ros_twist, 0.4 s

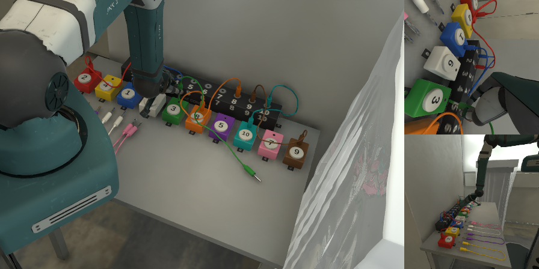R 551 323 819, 73 -14 -67, 15 99 -4, 3, tips 18 34 124, 16 58 125, 6 45 62. Base. Camera -12 -411 1653, 46 48 -75, 79 -60 9

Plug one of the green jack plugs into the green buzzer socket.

twist: {linear: {x: -0.001, y: 0.002, z: -0.010}, angular: {x: -0.17, y: -0.01, z: 0.12}}
gripper: {position: 0.000}
thumb: {thumb_x: 0.000, thumb_y: 0.000, thumb_z: 0.000}
index: {index_x: 0.000, index_y: 0.000, index_z: 0.000}
middle: {middle_x: 0.000, middle_y: 0.000, middle_z: 0.003}
cmd_vel: {linear: {x: 0.000, y: 0.000}, angular: {z: 0.000}}
